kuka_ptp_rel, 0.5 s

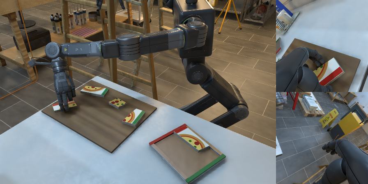R joints 130 7 -79 89 -93 101 -99, 432 63 320, 0 0 -100, 100 0 0, 96, tips 15 -12 123, 21 106 124, 4 106 125, -13 107 122, -28 104 102. L joints 97 30 -102 37 66 -101 116, 613 460 27, 0 0 -100, 36 -93 0, 58, tips 15 -10 125, 23 -82 125, 7 -83 125, -10 -40 66, -22 -39 59. Torso joints 230. Base. Camera 287 1264 654, 1 -82 -57, -100 -1 0

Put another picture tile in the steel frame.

L: PTP_REL {A1 -0.23, A2 -0.08, A3 0.06, A4 -0.12, A5 -0.05, A6 0.16, A7 0.07}
L: GRIP(31.8)
L: SET_thumb({thumb_x 1.1, thumb_y -16.4, thumb_z -2.9})
L: SET_index({index_x 0.1, index_y 7.6, index_z -1.1})
L: SET_middle({middle_x -0.9, middle_y 8.6, middle_z -1.7})
L: SET_ring({ring_x 0.0, ring_y 0.1, ring_z -2.8})
L: SET_little({little_x 0.8, little_y -0.2, little_z -2.0})
